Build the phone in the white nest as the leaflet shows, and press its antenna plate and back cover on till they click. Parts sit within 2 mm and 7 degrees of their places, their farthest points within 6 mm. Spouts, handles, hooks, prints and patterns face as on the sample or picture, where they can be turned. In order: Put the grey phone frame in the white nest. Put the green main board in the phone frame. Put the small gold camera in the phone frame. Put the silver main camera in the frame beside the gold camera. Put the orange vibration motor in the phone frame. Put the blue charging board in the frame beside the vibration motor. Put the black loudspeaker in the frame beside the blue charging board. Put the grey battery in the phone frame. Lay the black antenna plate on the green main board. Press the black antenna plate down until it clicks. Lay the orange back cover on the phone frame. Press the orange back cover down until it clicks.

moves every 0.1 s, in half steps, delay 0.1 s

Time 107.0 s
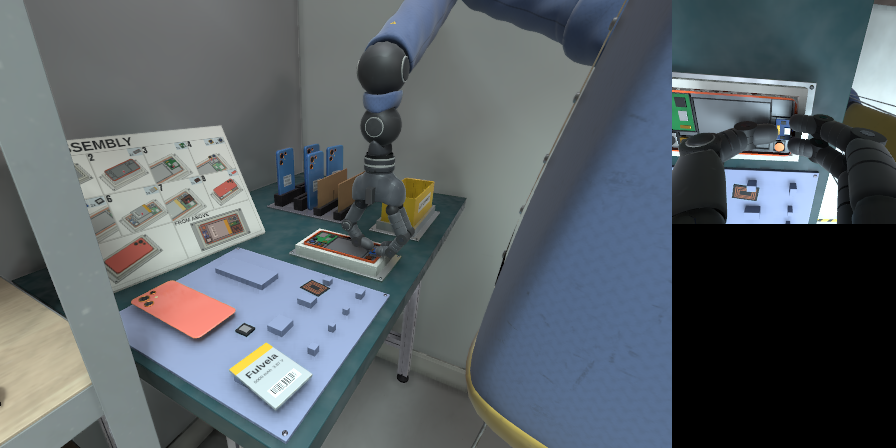C523 R524582411502600499587498451011t500482659i515515660m485515660e571435486

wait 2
Rt500504497m500498500
hold
R498496496
hold
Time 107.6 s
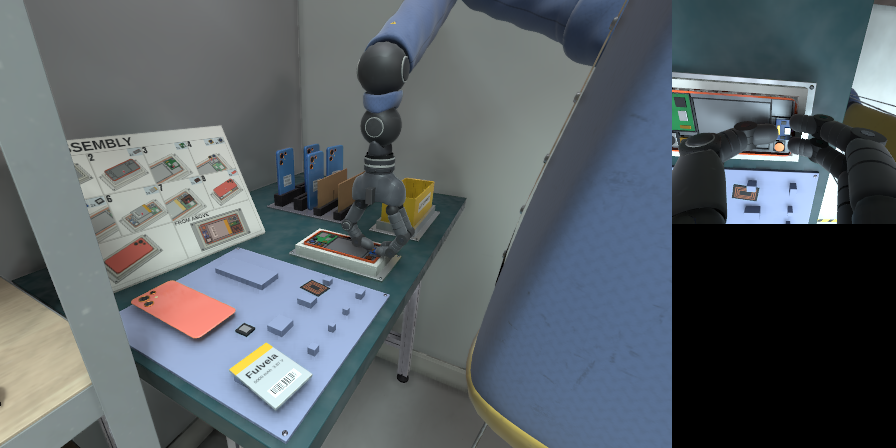C523 R524582411502600499587498451011t500482658i515516660m485516660e571435486

hold
hold
R500498496502502500500
R500498496502504500500
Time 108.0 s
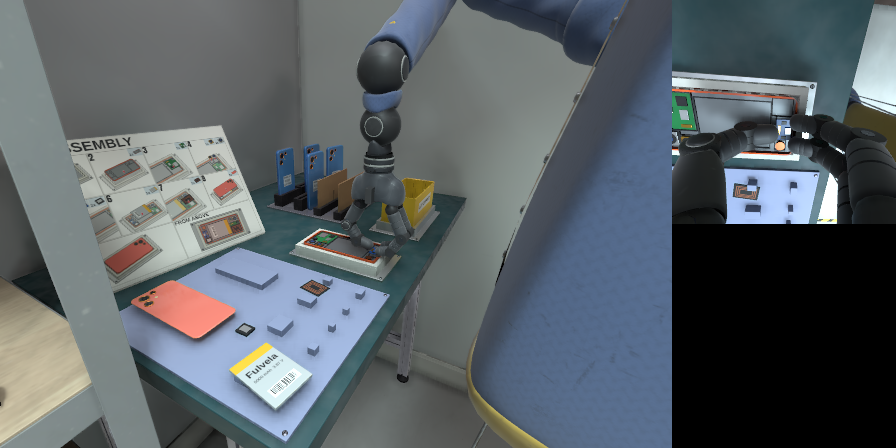C523 R524582411502600499587498451011t500482658i515516661m485516661e571435486

R500498496
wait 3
Rt500503498i500495497
hold
hold
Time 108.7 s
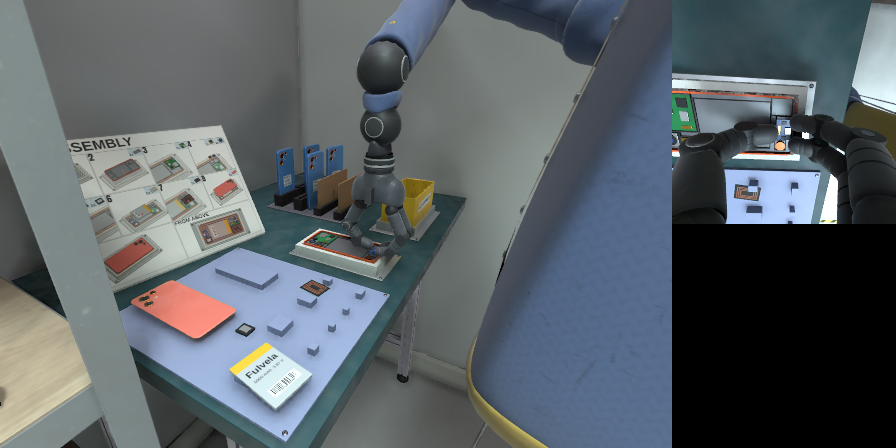C523 R524582411502600500586498450011t500482658i515516661m485516661e570435485

hold
R502500498
hold
hold
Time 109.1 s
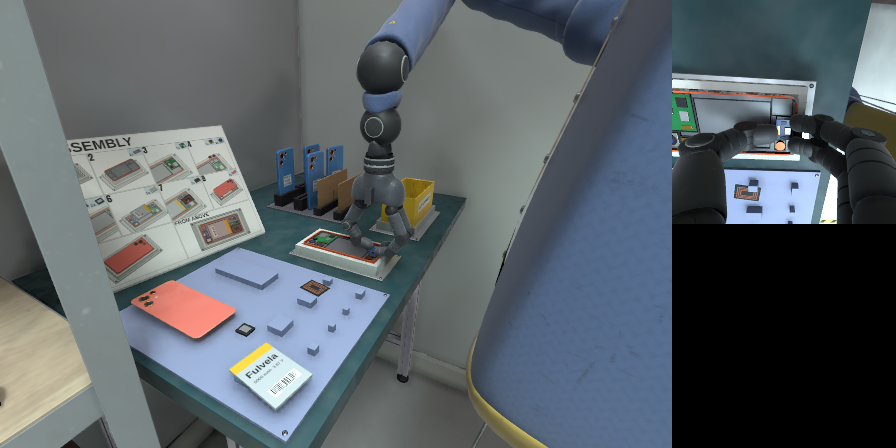C523 R524582411502600500587498450011t500482658i515515660m485516660e570435485

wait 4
Rt500502499i500498499m500499499
Rt500500499i500499500m500499500
Rt500498500i500502500m500502500
Rt500497500i500503500m500503500
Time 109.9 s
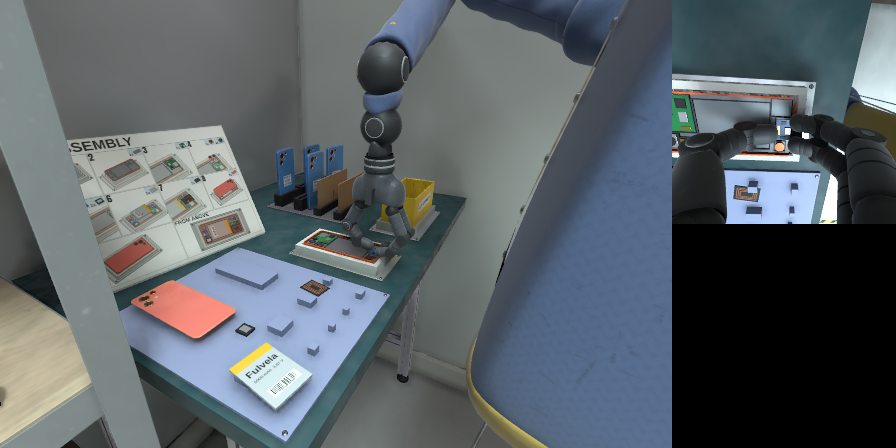C523 R524582411502600500587498450011t500481658i515515660m485516660e570435486

Ri500504500m500504500
Rt500499501
hold
hold
R498484494t500498500i500502500m500502500
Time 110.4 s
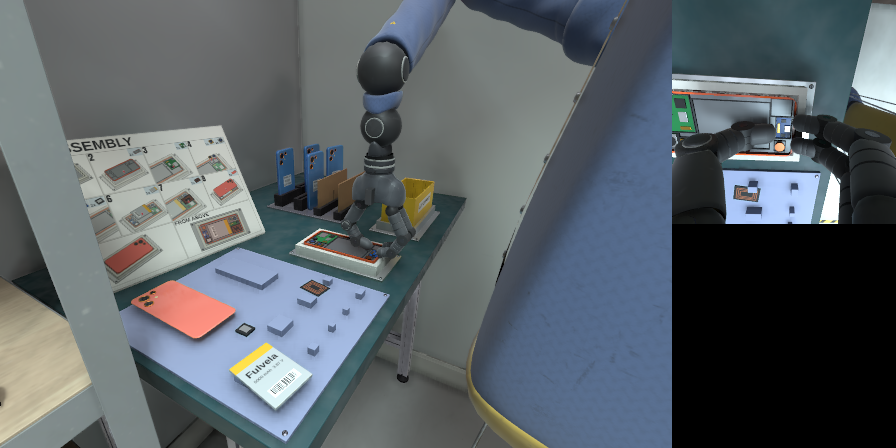C523 R524582411502600500587498450018t500479658i515519660m485519661e570435486

R493472490500502500500
R474472471500516500500
R453482450500534500500e446490471
R434492435500546498500e418496460
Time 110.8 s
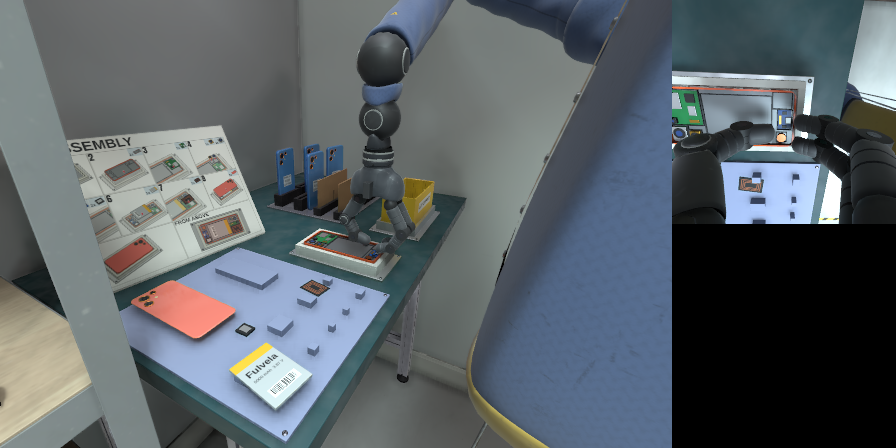C523 R520578407501600499582499443021t500477658i515521660m485521661e564432481

R426496428500552500500e412502459
R424498426500558500500e414508459
R428500428500562500500e420512460
R428498430500564502500e424516458
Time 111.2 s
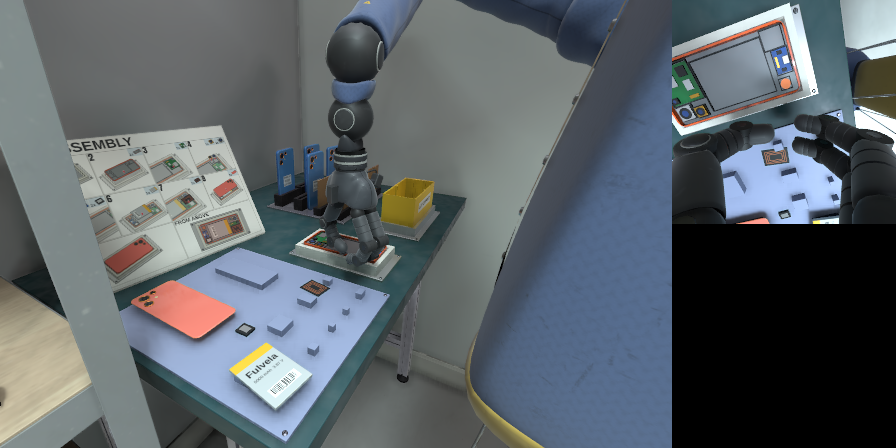C523 R507577394502600499558498419021t500477658i515521660m485521661e549431473

R428496428500566502500e428514458
R428498428498566502500e429518452
R426498428498566502500e433522454
R426498428500564502500e433522452
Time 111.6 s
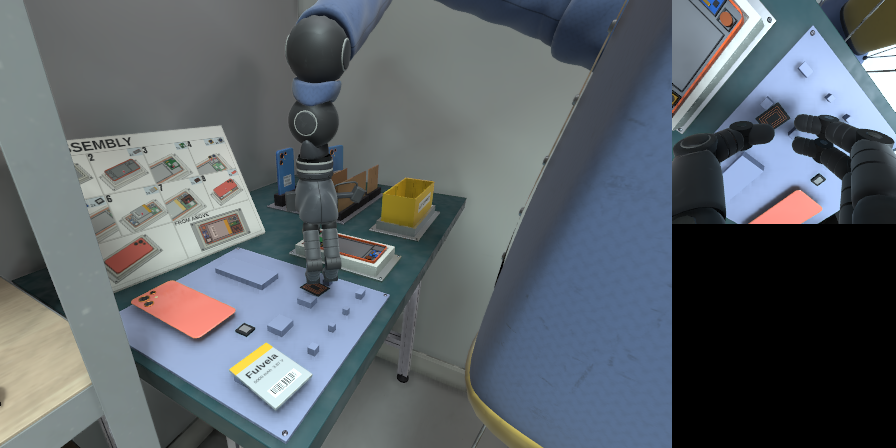C523 R491577380501600499515499401021t500477658i515521660m485521661e532434462

R426500428500560500500e433524448
R426500428500554500500e437524447
R428500430500548502500e443522451
R441508441500536502500e449526455
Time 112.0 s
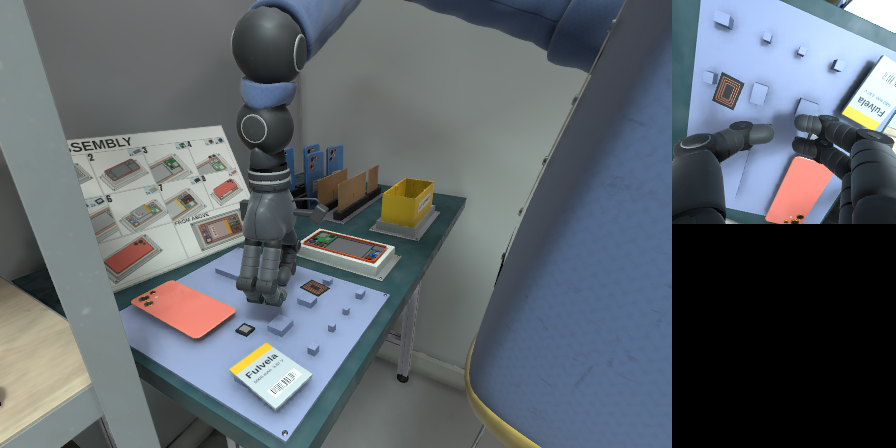C523 R475578365500600499471499404021t500477658i515521660m485521661e517438450

R455516454500524502500e460528466
R477522475500512502500e475528483
R491520490e488522495
R500512498e498512504
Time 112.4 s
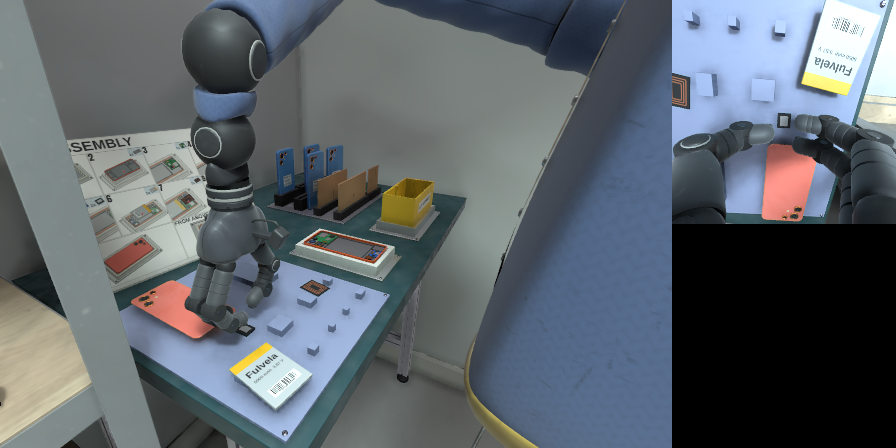C523 R465581356499600499452499412021t500477658i515521660m485521661e508444441

hold
hold
hold
hold
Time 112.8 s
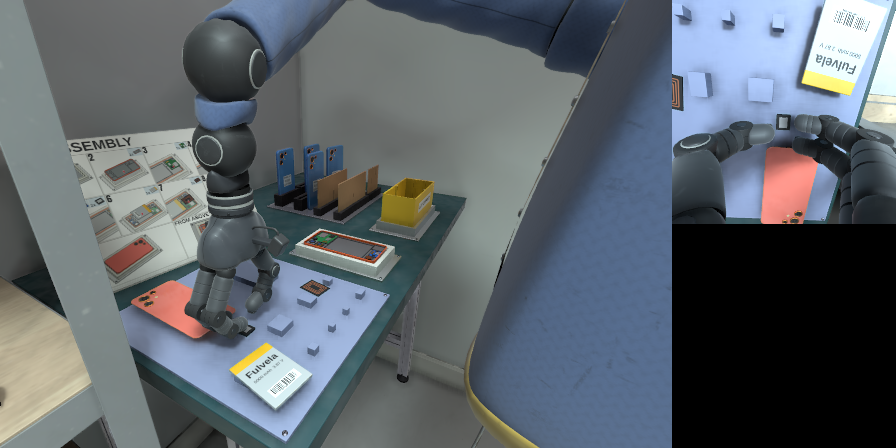C523 R465582356499600499453498412021t500477658i515521660m485521661e508444441

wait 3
R500508498
R500518498
R500526498
R500524498
